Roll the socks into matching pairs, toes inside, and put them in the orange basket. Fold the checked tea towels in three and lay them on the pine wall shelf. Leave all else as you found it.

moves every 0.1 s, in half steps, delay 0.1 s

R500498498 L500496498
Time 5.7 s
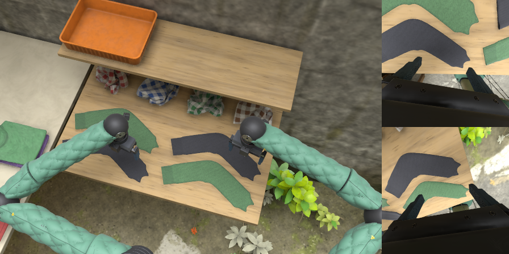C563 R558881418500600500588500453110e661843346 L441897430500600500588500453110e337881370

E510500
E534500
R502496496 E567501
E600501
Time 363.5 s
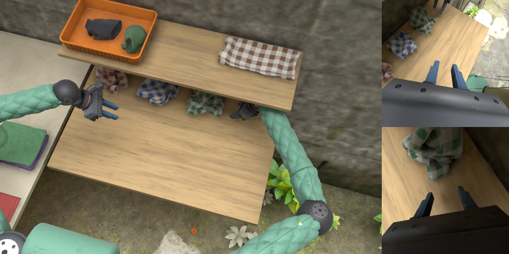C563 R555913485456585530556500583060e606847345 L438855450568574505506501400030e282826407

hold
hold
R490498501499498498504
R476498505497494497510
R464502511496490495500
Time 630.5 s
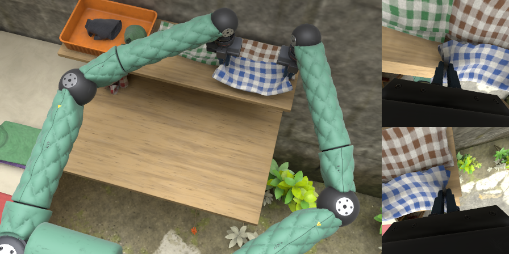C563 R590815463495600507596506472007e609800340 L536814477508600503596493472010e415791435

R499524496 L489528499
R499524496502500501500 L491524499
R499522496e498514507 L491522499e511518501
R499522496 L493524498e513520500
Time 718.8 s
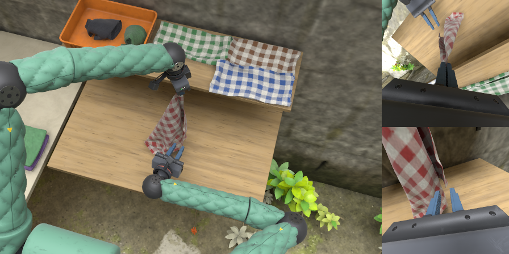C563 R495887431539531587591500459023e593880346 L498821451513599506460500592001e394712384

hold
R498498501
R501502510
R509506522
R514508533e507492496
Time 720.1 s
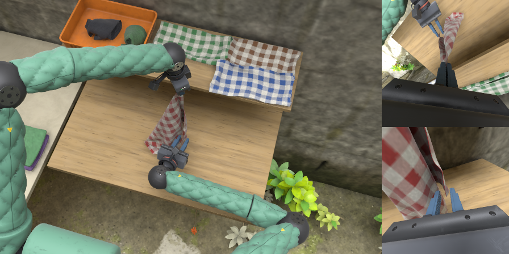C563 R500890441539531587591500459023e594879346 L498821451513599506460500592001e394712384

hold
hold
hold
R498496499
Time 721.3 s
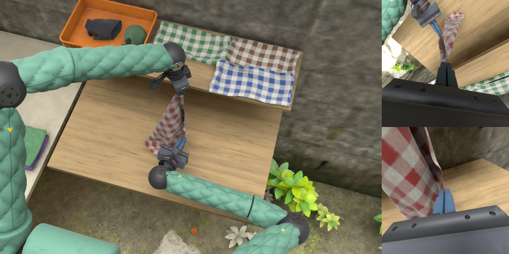C563 R500890441537531587592500461002e595878344 L498821451513599506460500592001e394712384

R510478478492470500500 L493484496499508498500e483522532
R510474478492466500500 L489482499499508498500e481522535
R513474479492466500500 L489482499499508498500e481522535
R514472483492466500500 L487484500499508498500e481522533
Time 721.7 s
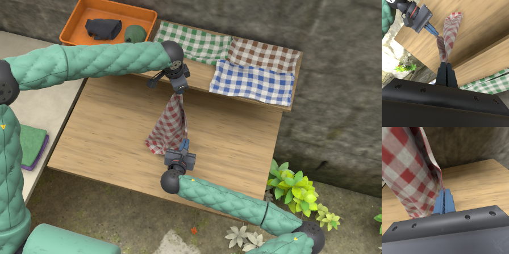C563 R503887437522535591597499477002e605870334 L498818451514599505464500593001e388713387

R512470484492466500500 L487484500501508498500e481524533
R512470486492464500500 L487482500501508498500e477524534
R512468486492464500500 L485480500499508498500e479524534
R515468487490466501500 L485482498499510498500e479526534
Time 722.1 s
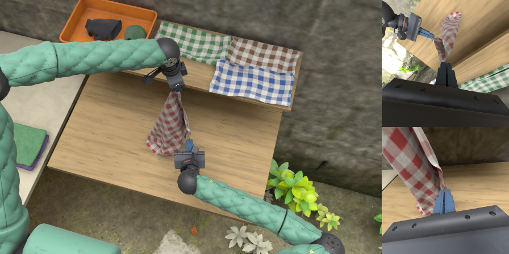C563 R506881434497541591600498504002e616857320 L496815451516599505470500595001e381715391

R515466487490466501500 L483482499500510500500e477528534
R515466489489466497500 L483482499501508498500e477528534
R516466491488468493500 L484480501501508498500e478526532
R520464496488468493500 L480478502499510498500e476528532
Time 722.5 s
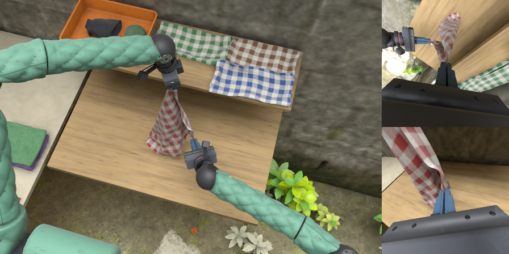C563 R510875431475548584596499528002e622844308 L493812451517599504477500597001e374719395

R525462499487468491500 L478478503499510498500e476528532
R526460503485468492500 L475480501499508498500e478524525
R525456505485468492500 L473478502499508498500
R525456505487470491500 L473478502499510498500
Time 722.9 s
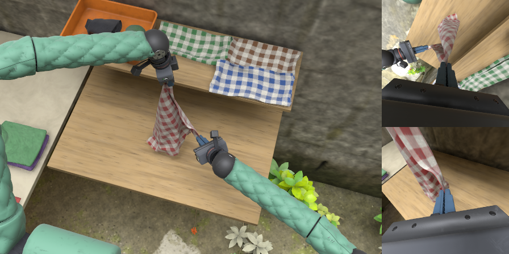C563 R515868431460557572587498550002e625829302 L489808452518598503483500599001e366722399

R523456506486470490500 L473480502502510499500
R519454507484468490500 L471484502502510499500
R512452507485468492500e491470532 L470486503499510498500
R508450506486470488500 L468488506499510498500e482516516
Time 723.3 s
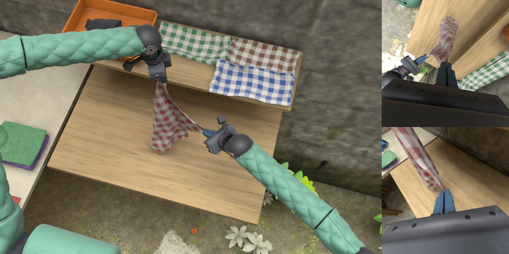C563 R521859433450566556574498568002e625820302 L484804453519598502490500599001e360723399

R508446506487472483500e487474548 L468490506499510498500e484512515
R506442506485474479500 L468488504501512498500
R508446506485478477500 L466496504499512498500
R509438508487478477500 L466492504499512498500e471536530
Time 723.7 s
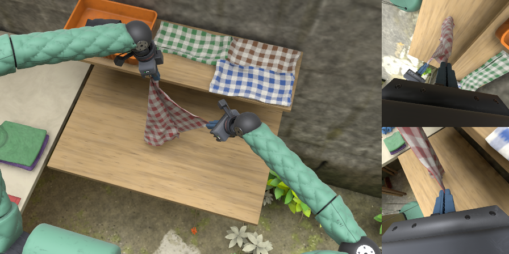C563 R523849434448576538558499581002e623813309 L478803454521598500497500600001e353725400

R509436508487478477500 L464494505499512498500e464548538
R508436506486478475500 L462496505499512498500e468544533
R506436505486480475500 L464496505499512498500
R505430503485482473500e468448560 L467496502501512498500
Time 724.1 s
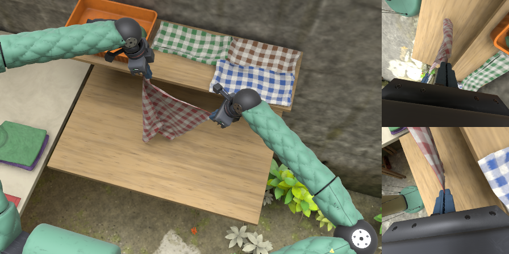C563 R525836436457587523545499589002e619804320 L471802456522598498506500600001e343732404

R502430501487486471500e464440559 L469498501501514498500
R498426501488488468500e458436561 L469500501499514498500
R492426502488490468500e454436562 L468502504499514496500
R487424506488492468500e448434564 L470506503499516496500
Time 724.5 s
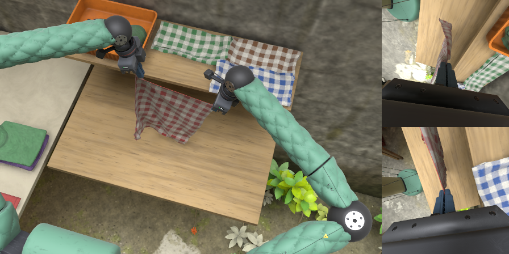C563 R527822437474596510534499594002e612792330 L465802457523597496516500599001e337735405

R483424507488494468500e445432561 L471506502499516498500
R484438503492494473500 L477506501499512498500
R489452499494496481500 L483502499499508498500
R495474497497498490500
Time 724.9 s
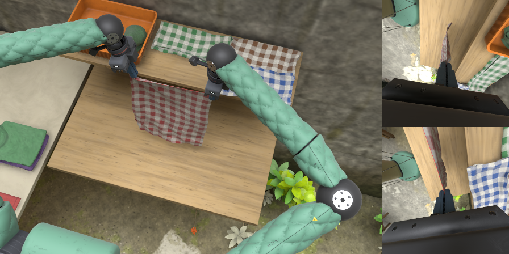C563 R524809439493600502530500596002e603778339 L460804458525597494525500597001e331740406

R499488498
R501498498 L501498498
hold
hold
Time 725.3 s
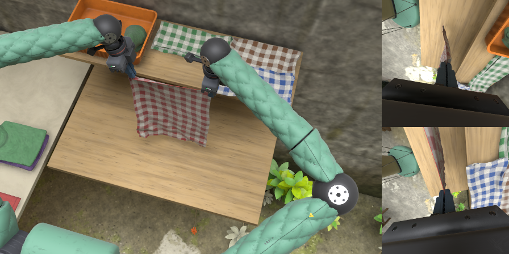C563 R523804439499600500528500596002e600775341 L459804458525596493527500596001e330741406

L497498497500502500500
hold
hold
hold
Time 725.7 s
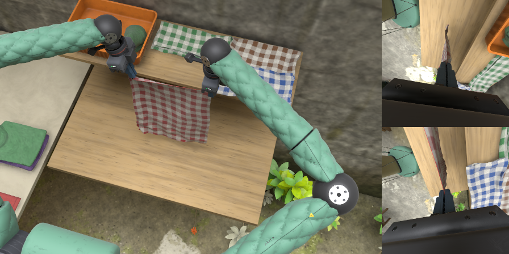C563 R523804439499600500528500596002e600775341 L459804458525596492528500596001e330741407

L498496499
hold
hold
hold
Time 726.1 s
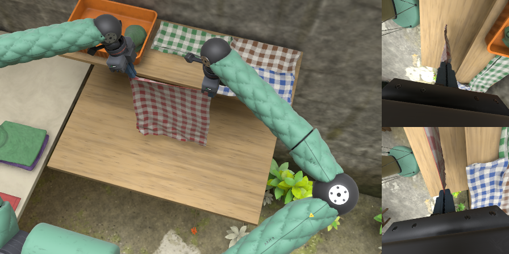C563 R523804439499600500528500596002e600775341 L459804458525596492528500596001e330741407

hold
hold
hold
hold
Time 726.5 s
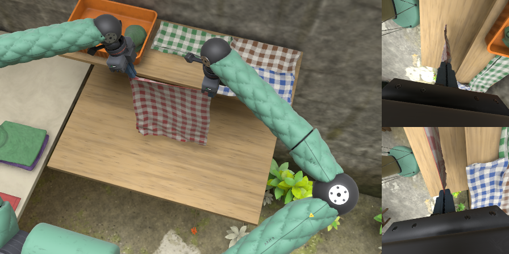C563 R523804439499600500528500596002e600775341 L459804458525596492528500596001e330741407

hold
hold
hold
hold
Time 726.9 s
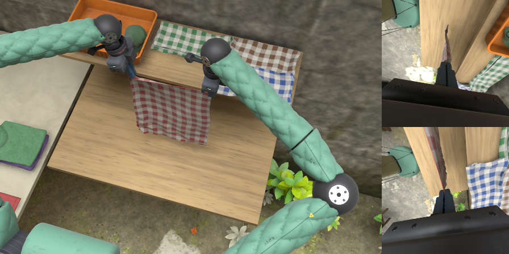C563 R523804439499600500528500596002e600775341 L459804458525596492528500596001e330741407

hold
hold
hold
hold
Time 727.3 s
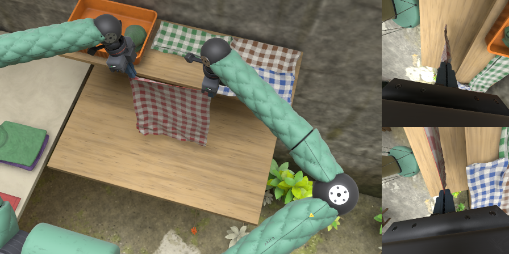C563 R523804439499600500528500596002e600775341 L459804458525596492528500596001e330741407

hold
hold
hold
hold
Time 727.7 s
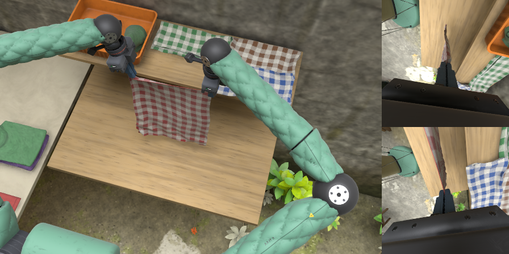C563 R523804439499600500528500596002e600775341 L459804458525596492528500596001e330741407

hold
hold
hold
hold
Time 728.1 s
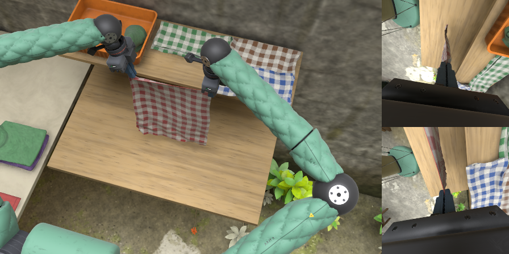C563 R523804439499600500528500596002e600775341 L459804458525596492528500596001e330741407

hold
hold
hold
hold
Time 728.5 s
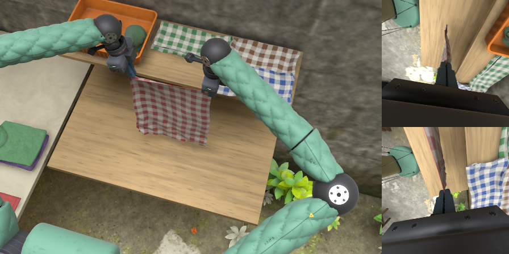C563 R523804439499600500528500596002e600775341 L459804458525596492528500596001e330741407

hold
R496498489499500498500 L496498489
R494500479 L493500477
R489502466 L489502466
R487502456 L487502456
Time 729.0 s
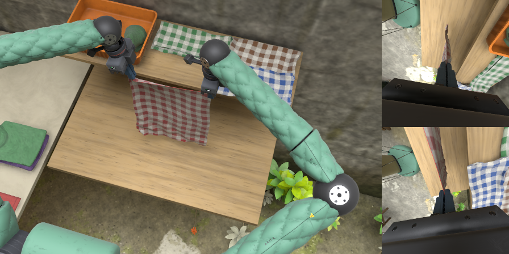C563 R523805437500600500528500596002e601775340 L458805456525596492528500596001e329741406

R485502450e509502487 L485504450e492498494
R485504450 L485504450501502502500
R484504448499498498500 L484504448
R484506448 L484506448
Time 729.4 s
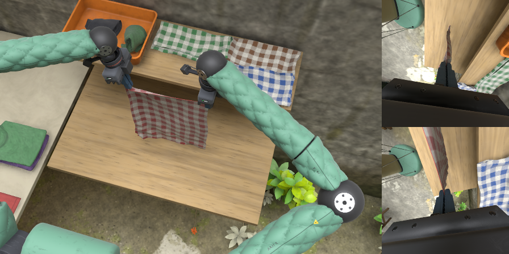C563 R520806428500600500528500596002e604775336 L456806446525597493528500596001e325739402

R484504446498500501500 L484506446
R480504441e510504484 L480506441498500501500e484500490
R478504434496500501500e509500481 L477504432496500501500e483498486
R477504425e511502480 L477504425496500501500e481500487
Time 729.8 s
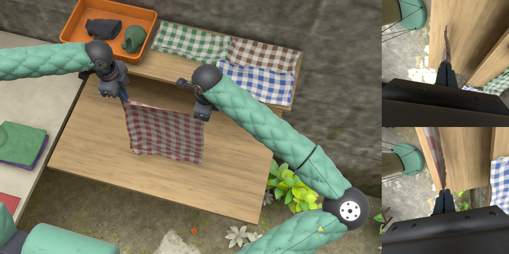C563 R518808418500600500528500596002e606776331 L453808437524597493529500596001e319739399

R476504422496500501500e511506480 L476504422496502501500e480502489
R475506420494500502500e511506482 L476504422496500501500e479502487
R478506427494500502500e510506484 L476504428496500501500e482502489
R480506433494498502500e509506487 L478508434494500502500e485504492
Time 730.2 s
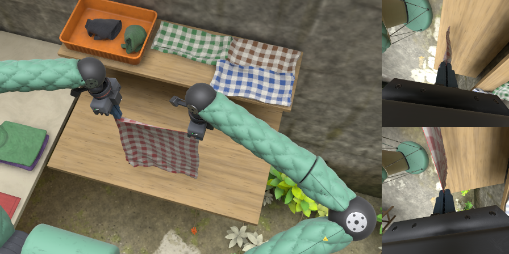C563 R513809403500600498528502596002e609776324 L448809421524597490529502596001e313738394

R482506447e506506492 L482508447
R486508460496500501500e503508497 L488510460496500501500
R492512473494500502500e502508501 L492512473494500502500
R495516483 L493514483
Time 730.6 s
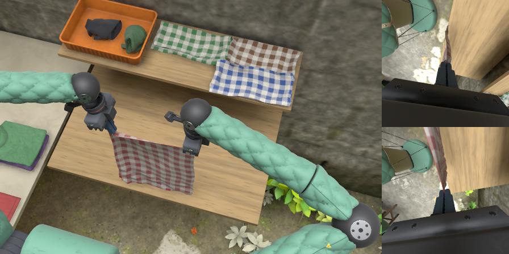C563 R509811389499600495528505596002e611776321 L445811408523596488528505596001e309738391

R497518490496500501500 L495516491496502501500
R496520493 L496522493
R496524493496500501500 L498524492496500501500
R497526497 L498526494
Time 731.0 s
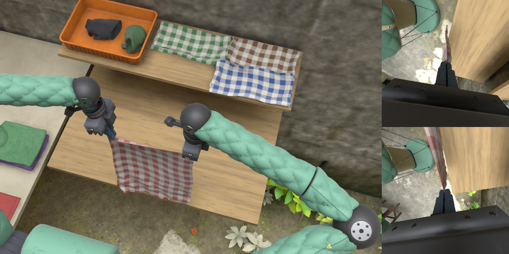C563 R508815387498600492528509596002e612778320 L444815406522596485529509595001e309739392

R502530506500500500500 L502532506500500500500
R506536519504500499500 L504536520504500499500
R511544534504500499500 L509542535e525510528
R513546548506500498500e497520524 L513546548506500498500
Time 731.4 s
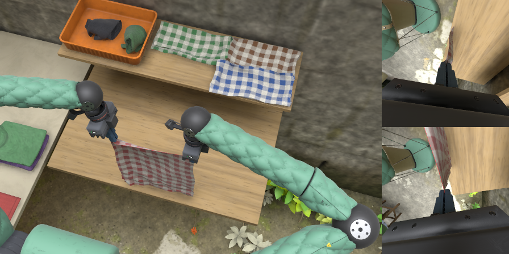C563 R509823389498600491528509596002e612782322 L444823407522596484528509595001e310741395

R516550558510500497500e497520524 L516552558511500496500
R518554566515500495500e499524523 L518554566515500495500
R519556569519500494500 L519556569517500495500
R522556571519500494500 L520558571519500494500
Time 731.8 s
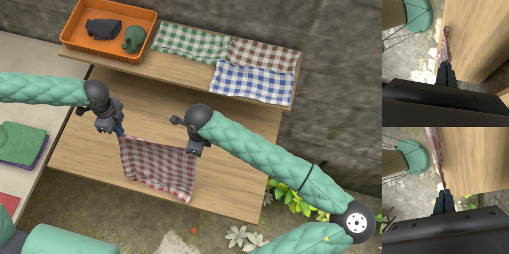C563 R512834401499600497528503596002e612786326 L448834419524597490529503596001e316743400

R520556567519500494500 L519558568519500494500
R519556563519500494500e497528524 L517556564519500494500e542512533
R519558561519500494500e495526525 L517556562519500494500e545510532
R517558562519500494500e495528525 L517556562519500494500e544518535
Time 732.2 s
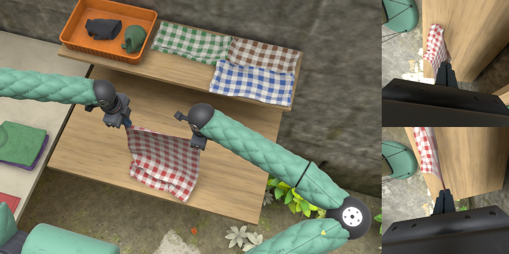C563 R517846415503599510528490595002e612792330 L452846434528596502529490595001e322746406

R516556560519500494500e496532526 L516556560519500494500e529546546
R516554558517500495500e496532526 L516556558517500495500e513574557
R516552558517498495500e495532525 L516554558517500495500e504592561
R515550556517498495500e493530525 L514552559517500495500e501598558
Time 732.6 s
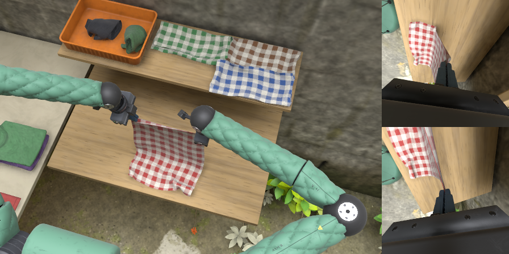C563 R520857427507598520528479594002e612797334 L456857445530594512529479593001e327753414

R515546556517500495500e492530528 L513548555517498495500e498602555
R514546554515502495500e490530530 L514546554515498495500e497606551
R516546552513500496500e490530530 L514546554513500496500e505598544
R516546552513500496500e490530528 L514546552513500496500e505592538
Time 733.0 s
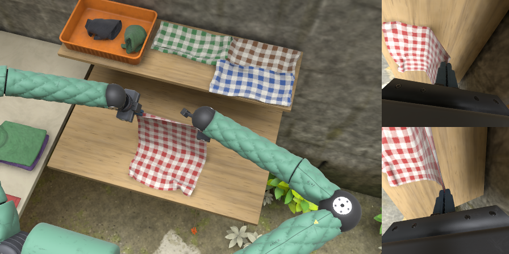C563 R524870440510594532526467591002e611802338 L460870459533591524527467590001e325772424

R514542552513500496500 L514542552513500496500e508584533
R516544552513500496500 L514544552513498494500e513574529
R516540552513500496500 L514542552513500494500e514578527
R515538550514500498500 L515538548513500496500e516572524
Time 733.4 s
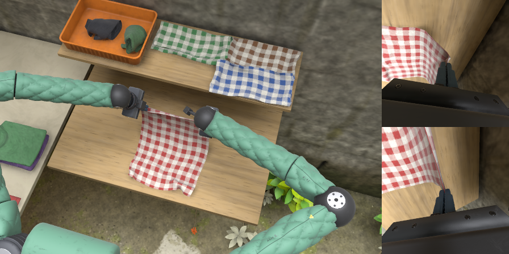C563 R527879450512591539525459588002e609807342 L462879469535589530527460587001e326788430

R513538548513500496500 L513538548513500496500e515574523
R513534544513500496500 L514534546513500496500e515576521
R512528538511500496500 L509532537511498496500e513568517
R508518527508500498500 L506520527510498497500e516540512
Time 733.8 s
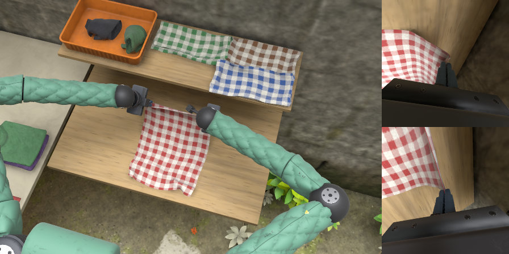C563 R530889462515587547524450583002e607812346 L466889481538584538526451583001e327802434

R504508511 L502506512
hold
R499494498502500499500
hold
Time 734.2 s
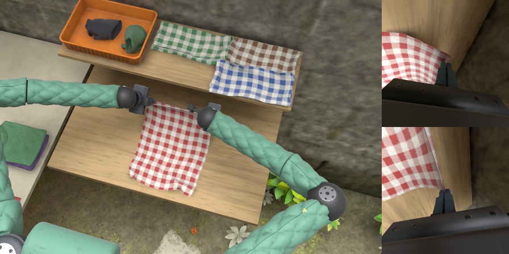C563 R532892466515585550523448582002e606814348 L467892485539582542524447581001e328807435

L500498500
R498498499
hold
hold
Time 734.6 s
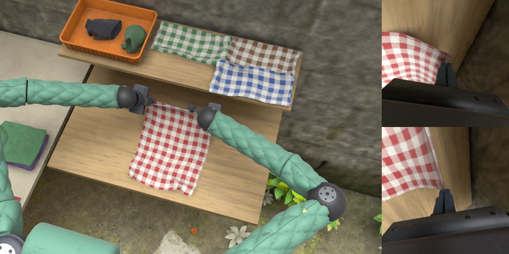C563 R531892466515585551523447582002e606814348 L467892485539582542524447581001e328807435

L499496498
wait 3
R497498497 L497500497501500502500
R494502494499500502500 L493502492499500504500
R490506486497500503500 L490508486499502509500
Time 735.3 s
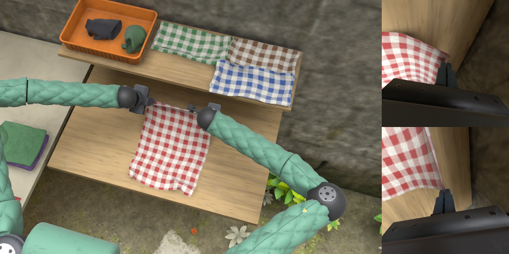C563 R531892466516585551523447582002e606814348 L467892485539582542524447581001e328807435

R488512483494500502500 L488512481499502511500
R487516477494500502500 L488518474497502511500
R486520475494500502500 L487520471497500511500
R489524470 L488524466500500508500e506528506
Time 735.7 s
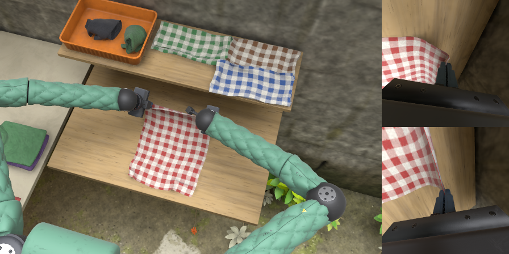C563 R529894464514587548524450583002e606816348 L465895482534585541528449581001e329806435

R487530464 L486530462e495552504
R485536458 L485538458502500501500e479580500
R486542454502500499500 L483544453e476604497
R486540454504500499500e498518501 L485542452504500499500e474608491
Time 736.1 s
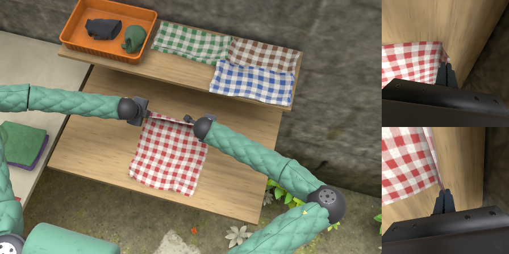C563 R527902456513588546525452584002e607819346 L462902474530586541531451582001e326815435

R486540454504500499500e503530495 L485540452e475608487
R487532458504500499500e505532494 L487532456506500498500e479590486
R490530459504500499500e503528495 L488526460506500498500e483578484
R488526462504500499500 L490526461e485574484
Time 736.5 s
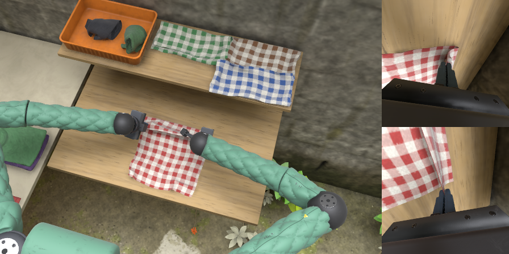C563 R524910447514586549524449583002e609824343 L459910465530585543531449580001e320835432

R489524464504500499500 L489526464504500499500e488572483
R489522466504502499500 L489524464506500498500e488570481
R489520466504500499500 L489520466506500498500e487568479
R490518467506500498500 L489518466504500499500e489564478
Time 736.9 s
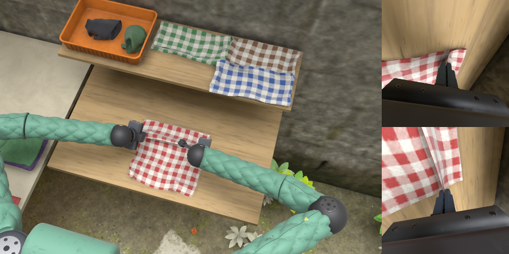C563 R522916439515585551524447581002e610827342 L457916457531584545530446579001e316849428

R491514469 L491514469504500499500e491562478
R492510475504500499500 L492510475504500499500e494552481
R495506483 L495506483504500499500e495540485
R497502490 L497502490
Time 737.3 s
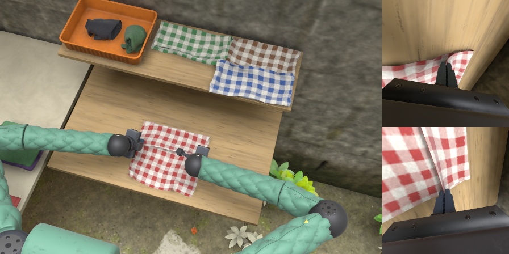C563 R520919433516583553524444580002e611831340 L455920451532582547530444577001e313861423

hold
hold
hold
hold
hold
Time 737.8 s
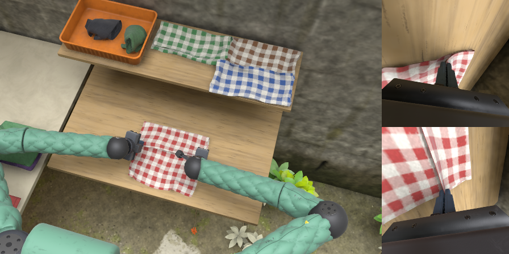C563 R520920432515583554524444580002e611831339 L455920450532582548530443577001e312864422

R498496499500500500510 L499496496500500500510e504510499
R497498497 Le505520494
R498498494 L499498496e504526493
R497498490502500499509 L498498494502500501509e504526493
R496496487500500500500 L497496490501500502500e502524493
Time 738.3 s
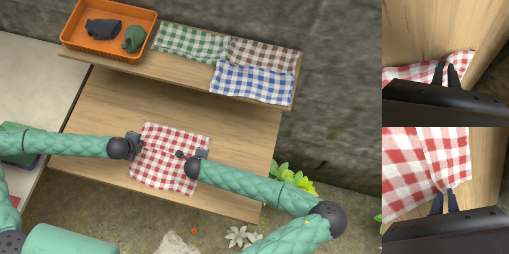C563 R520920432515583554524444580012e611831339 L455920450532582548530444577011e312867421

R495494483498500501500 L496492487498500501500e501524491
R493488477496500501500 L494488481496500501500e500530487
R491482471496500501500 L492484473496500501500e499536484
R489478466494500500500 L490480467496500501500e500540481
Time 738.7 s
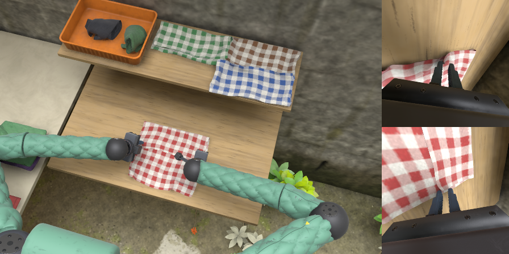C563 R519919429515584553524445580015e612831338 L454919447531583547530445578014e311872418

R489480464494500500506 L490480467494500502506e500540481
R486482460489500504500 L489482464489500504500
R488484460483500505511 L488484460483500505511
R487486456479500506500 L487484456479500506500
